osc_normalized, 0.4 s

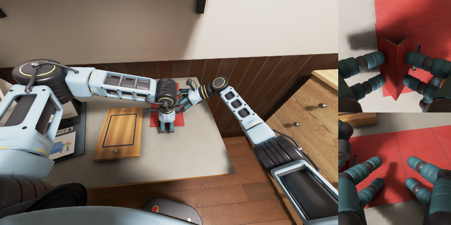R 562 87 30, -9 84 -53, 99 10 0, 34, tips 19 -25 131, 19 25 131, -19 25 131, -19 -25 131. L 448 104 7, 20 5 -98, 94 26 21, 22, tips 19 19 108, 19 -19 108, -19 -20 108, -19 19 108. Base. Head 13 50. Camera 125 18 470, 63 15 -76, 23 -97 0

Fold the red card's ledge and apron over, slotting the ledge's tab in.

[0.000, 0.000, 0.000, 0.000, 0.000, 0.000, 0.38, 0.000, 0.000, 0.000, 0.000, 0.000, 0.000, 0.000, 0.000, 0.000, 0.000, 0.000, 0.000, 0.014, 0.003, -0.023, 0.000, 0.000, 0.000, 0.60, 0.000, 0.000, 0.000, 0.000, 0.000, 0.000, 0.000, 0.000, 0.000, 0.000, 0.000, 0.000, 0.000, 0.000, 0.000, 0.000, 0.000]
